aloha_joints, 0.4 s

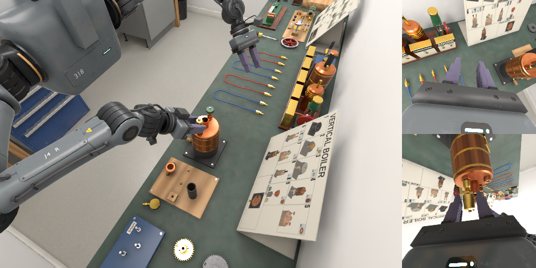R joints 86 47 -89 122 -41 -12 97, 488 -13 222, 37 66 -65, -87 49 0, 35. L joints 122 73 -122 115 -41 -2 -78, 565 306 257, 61 -35 -71, -50 -87 0, 38. Torso joints 524. Base. Camera 701 -378 779, -27 50 -82, 89 45 -2
[2.129, 1.279, -2.124, 2.014, -0.721, -0.029, -1.358, 0.40, 1.507, 0.822, -1.551, 2.125, -0.716, -0.217, 1.688, 0.37, 0.524, 0.000, 0.000, 0.000]

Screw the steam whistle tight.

[2.129, 1.279, -2.124, 2.012, -0.721, -0.029, -1.359, 0.40, 1.571, 0.756, -1.549, 2.085, -0.846, -0.179, 1.768, 0.37, 0.524, 0.000, 0.000, 0.000]
